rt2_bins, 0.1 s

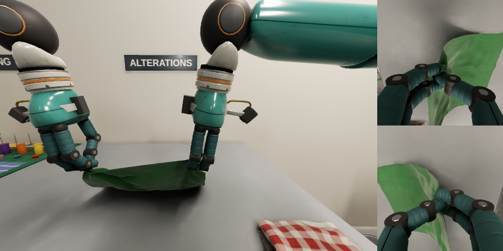R 437 -17 892, 14 15 -98, -99 2 -14, 0, tips 0 -1 141, 12 2 143, -12 6 145. L 440 212 891, 13 -14 -98, 99 2 13, 0, tips 0 2 142, 12 -5 146, -12 -1 144. Base. Head 0 12. Camera 196 0 1020, 98 0 -20, 0 -100 0

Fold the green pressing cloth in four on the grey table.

0 121 128 122 128 135 129 255 128 128 128 128 128 128 128 128 128 121 128 122 128 136 127 255 128 128 128 128 128 128 128 128 128 128 128 128 128 128
